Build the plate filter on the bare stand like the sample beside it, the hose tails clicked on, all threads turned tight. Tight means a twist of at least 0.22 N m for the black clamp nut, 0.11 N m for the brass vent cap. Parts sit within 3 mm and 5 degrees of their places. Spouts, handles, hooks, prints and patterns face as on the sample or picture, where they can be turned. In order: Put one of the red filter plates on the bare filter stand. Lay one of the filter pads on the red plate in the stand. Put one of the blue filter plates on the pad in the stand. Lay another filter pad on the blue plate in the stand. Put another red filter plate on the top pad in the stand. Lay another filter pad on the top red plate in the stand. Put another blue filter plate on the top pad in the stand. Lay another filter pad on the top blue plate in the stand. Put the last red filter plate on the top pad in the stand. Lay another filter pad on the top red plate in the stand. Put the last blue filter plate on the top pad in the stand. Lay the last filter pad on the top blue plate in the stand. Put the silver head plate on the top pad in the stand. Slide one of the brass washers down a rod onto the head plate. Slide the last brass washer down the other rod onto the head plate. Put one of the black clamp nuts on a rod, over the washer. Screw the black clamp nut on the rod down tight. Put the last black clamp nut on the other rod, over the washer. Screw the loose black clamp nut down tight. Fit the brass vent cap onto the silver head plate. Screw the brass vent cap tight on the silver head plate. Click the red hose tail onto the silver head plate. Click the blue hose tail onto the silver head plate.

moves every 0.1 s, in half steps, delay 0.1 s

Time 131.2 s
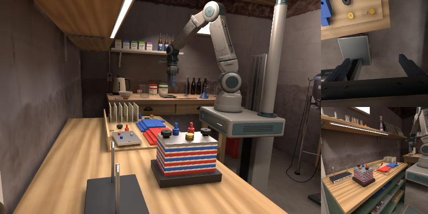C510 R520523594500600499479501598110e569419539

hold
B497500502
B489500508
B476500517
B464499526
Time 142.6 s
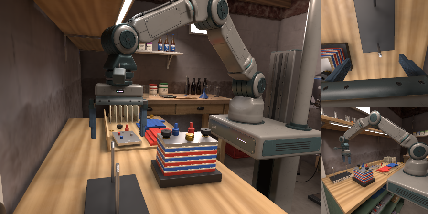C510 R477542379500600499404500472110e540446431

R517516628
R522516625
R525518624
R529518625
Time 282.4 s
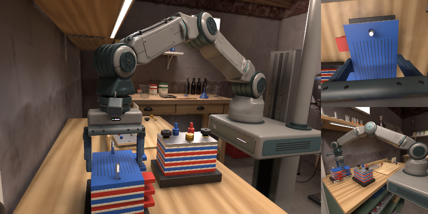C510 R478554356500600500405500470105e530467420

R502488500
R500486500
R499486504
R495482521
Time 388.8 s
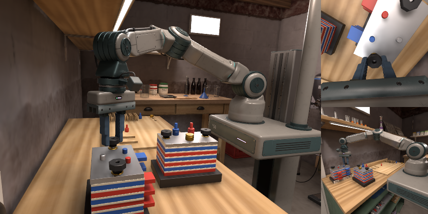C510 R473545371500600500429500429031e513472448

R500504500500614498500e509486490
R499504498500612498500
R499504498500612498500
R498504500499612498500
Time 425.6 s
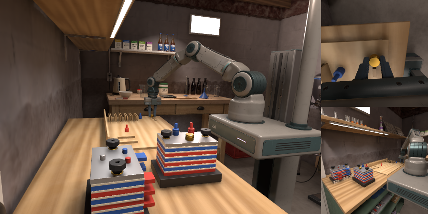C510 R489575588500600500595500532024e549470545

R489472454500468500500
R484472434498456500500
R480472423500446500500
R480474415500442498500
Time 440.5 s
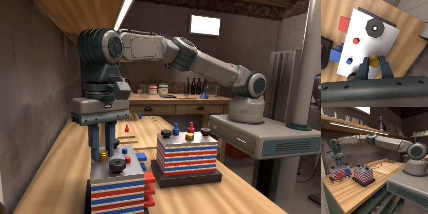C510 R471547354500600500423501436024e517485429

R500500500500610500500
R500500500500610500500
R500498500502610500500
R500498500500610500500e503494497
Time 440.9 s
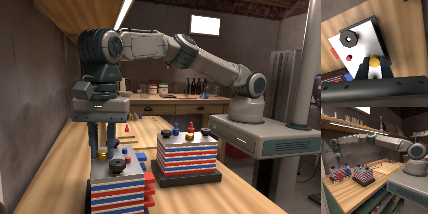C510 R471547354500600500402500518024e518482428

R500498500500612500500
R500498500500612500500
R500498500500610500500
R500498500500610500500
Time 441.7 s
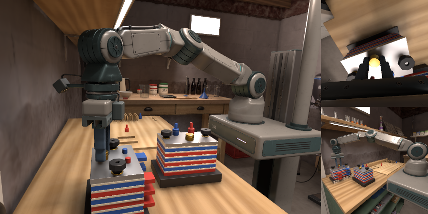C510 R471547354500600500517500598024e521478426

R500498500500610500500
R500498500500610500500e506494493
R500498500500610500500
R500498500500610500500
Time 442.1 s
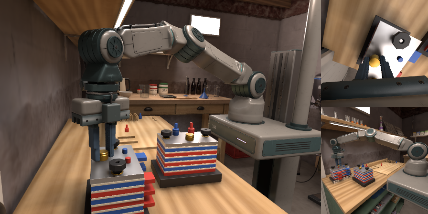C510 R471547354500600500582500558024e522476424

R500498500500610500500
R500498500500608500500
R500498500500590500500e505496495
R502498500500568500500
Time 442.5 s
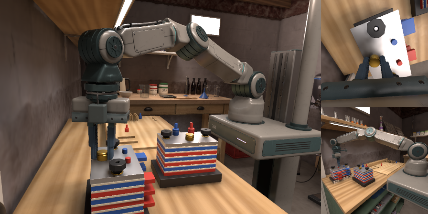C510 R471547354500600500600500495024e524475422

R502496500500538500500
hold
hold
R502496500500500500500
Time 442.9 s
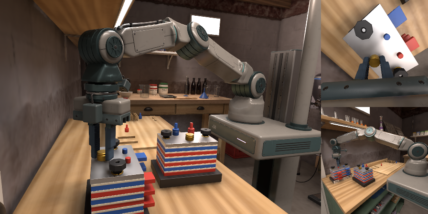C510 R471547354500600500596500472024e525474422

R502496500500498500512
R502496500500490500500
R501498502500478500500
R500502502500456500500
R498502501500432500500
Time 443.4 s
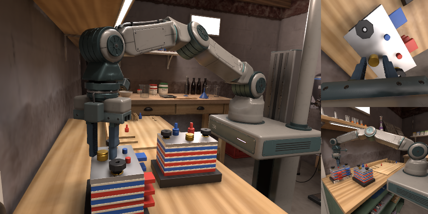C510 R472547354500600500598500479036e525474422

R498500501500410500500
R500500500500394500500
R500500500500386500500e487514509
R500500500500382500500
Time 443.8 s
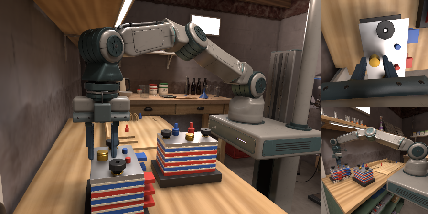C510 R471547354500600500593500537036e523475424

R500500502500384500500
R502500500500384500500
R502500500500384500500
R498500500500384500500e488516507
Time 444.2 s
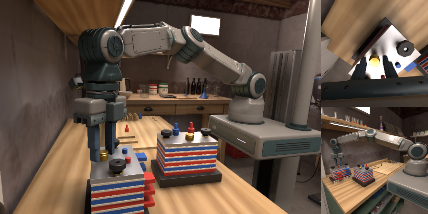C510 R472547354500600500535500594036e521477425

R498500501500384500500
R500500500500382500500
R502500500500382500500
R500500500500384502500
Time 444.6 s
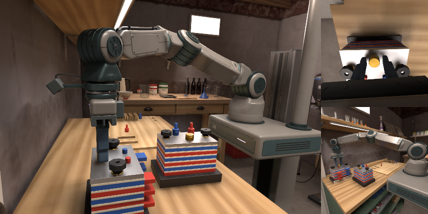C510 R471547354501600500455500589036e519480427

R500500502500384500500e492514508
R500500502500384500500
R500500500500384500500
R500500498500384502500
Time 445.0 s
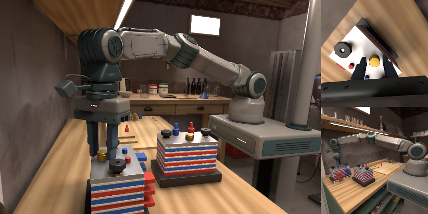C510 R471547354501600500404500528036e518482428

R500500500500384502500
R500500500500382500500e493514504
R500500502500382500500
R500500500500388500500
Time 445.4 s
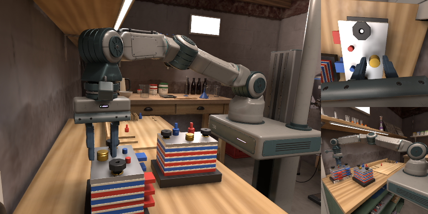C510 R471547354500600500415500448036e517484429

R500500500500406500500
R500500498500430500500
R500500500500462500500
hold
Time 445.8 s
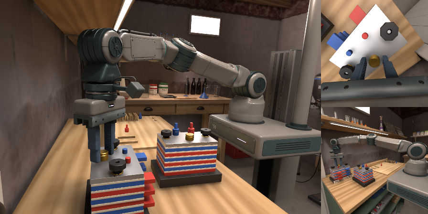C510 R471547354500600500465501406036e516485429

R500500502500498500500
R500500500
hold
R502500500500504500475
R500500500500520500500
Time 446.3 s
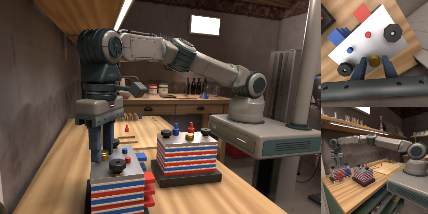C510 R471547354500600500471501404036e516485429

R500500500500542500500e500502502
R500498500500572500500
R500498500500594500500
R500498500500606500500
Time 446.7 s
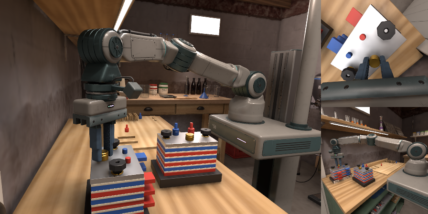C510 R471547354500600500446501416024e516485429

R500498500500610500500e505492497
R500498500500610500500
R500498500500610500500
R500498500500610500500
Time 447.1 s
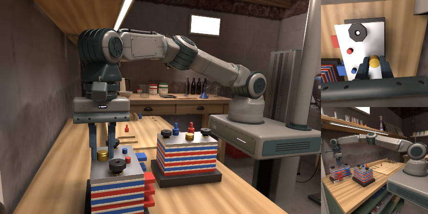C510 R471547354500600500403500477024e517483428

R500498500500612500500e503494497
R502498500500610500500
R502498500500610500500
R502498500500610500500
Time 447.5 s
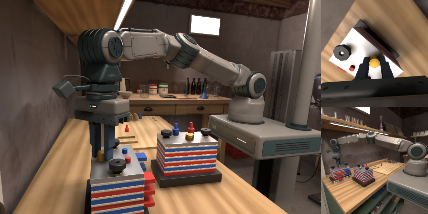C510 R471547354500600500415500552024e518481428

R502498500500610498500
R502498500500610498500e506494493
R502498500500610500500
R502498500500610500500
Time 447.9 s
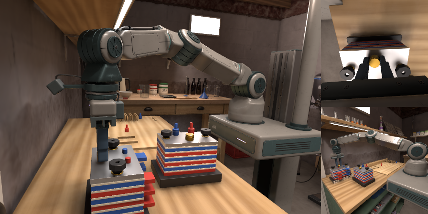C510 R471547354500600500476500597024e520479426

R502498500500610500500
R502498500500610500500e505494495
R502498500500610500500
R502496500500610500500
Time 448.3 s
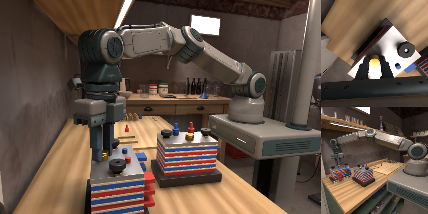C510 R471547354500600500551500586024e521477425

R502496500500610500500
R502496500500612500500
R502496500500608500500
R502496499500590500500e505496495
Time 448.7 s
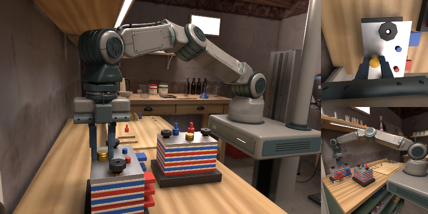C510 R471547354500600500597500525024e523475423

R502496499500568500500
R502496499498538500500
hold
hold
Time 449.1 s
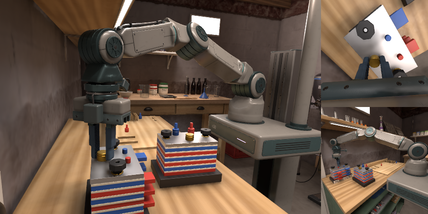C510 R471547354500600501597500475024e524474422

R500496500500500500500
hold
hold
R502496500500488500512
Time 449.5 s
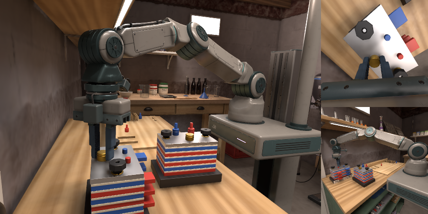C510 R471547354500600501596500474024e524475422

R502496499500476500500
R500500500500454500500
R498502501500432500500
R500502502500410500500
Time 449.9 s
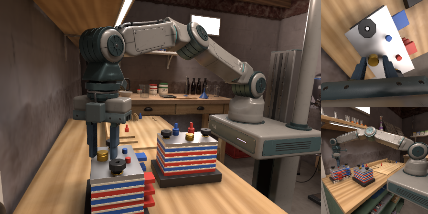C510 R472547353500600500600500497036e524475423

R499500504500398500500
R500500502500392500500e486512513
R498500501500390500500
R500500500500388500500
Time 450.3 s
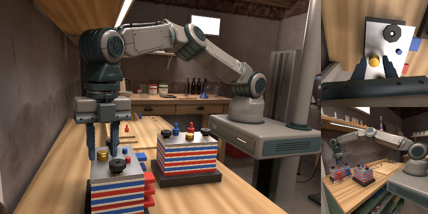C510 R472547354500600500583500556036e522476424

R500498500500388500500
R502500499500388500500
R500500500500390500500
R500500500500390500500e490514508
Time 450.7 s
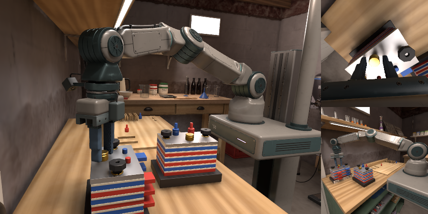C510 R471547354500600500519500598036e521478426

R500500500500390500500
R500500500500388500500
R500500500500388500500
R500500500500390500500
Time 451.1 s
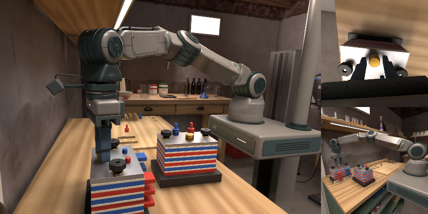C510 R471547354500600500444500583036e519480427

R500500502500390500500e492512506
R500500500500390500500
R500500500500388502500
R500500500500388502500
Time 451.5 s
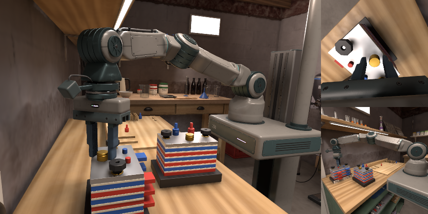C510 R471547354501600500402501519036e518482428

R500498502500390500500e494512507
R500500500500390500500
R500502500500390500500
R500500500500388500500
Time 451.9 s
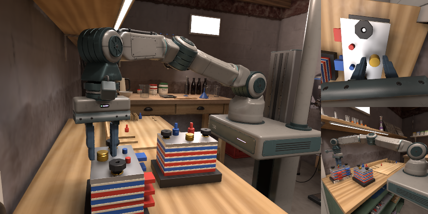C510 R471547354500600500417500444036e517484429

R500498500500388500500e495514505
R500500500500388500500
R500502500500392500500
R500500500500410500500
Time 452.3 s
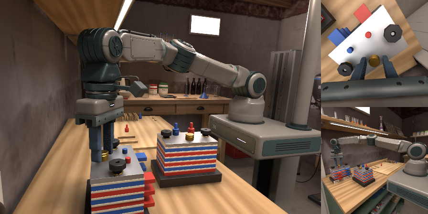C510 R471547354500600500482501402036e516486429

R500498500498432500500
R500498502498462500500
R500500502
hold
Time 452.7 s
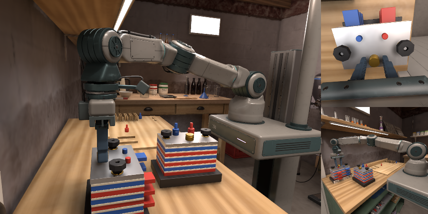C510 R471547354501600500531500405036e515487430

hold
R500500500500520500475
R500500500500544500500
R500498500500572500500e500498498
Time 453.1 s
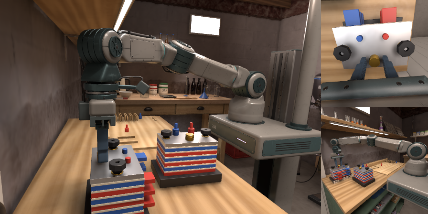C510 R471547354500600500527500404031e515487430

R500498500502594500500
R500498500500606500500
R500498500500610500500
R500498500500610500500e503492497
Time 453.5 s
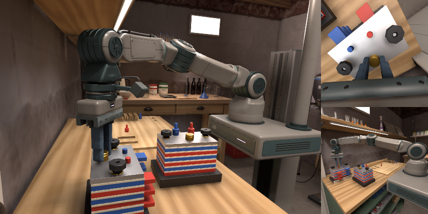C510 R471547354500600500468500405024e516486429

R500498500500610500500
R500498500500610500500
R500498500500610500500
R500498500500610498500e503496495
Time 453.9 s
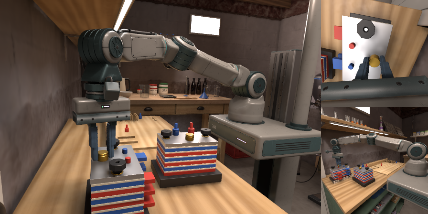C510 R471547354500600500410500455024e517483429

R500498500500608498500
R500498500500608500500
R500498500500610500500
R500498500500610500500e505494495
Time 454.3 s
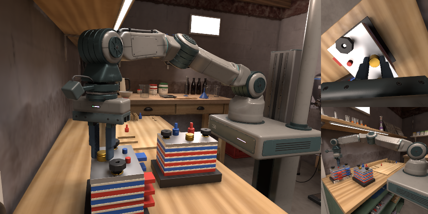C510 R471547354500600500405500530024e518482428

R500498500500610500500
R500498500500610500500
R500498500500610500500
R500498500500610500500
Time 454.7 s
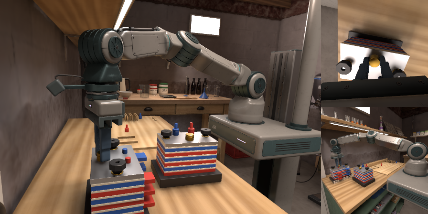C510 R471547354500600500454500589024e519480427

R500498500500606500500e505494497
R500498500500594500500
R500498500500578500500
R500496500500560500500
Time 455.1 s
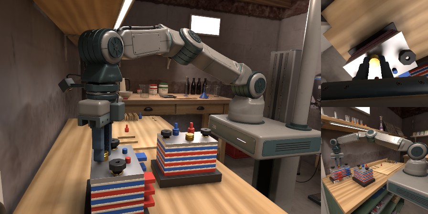C510 R471547354500600500525500597024e520478426

R502496500500548500500
R502496500500538500500
R502496500500528500500
R500496500500516500500
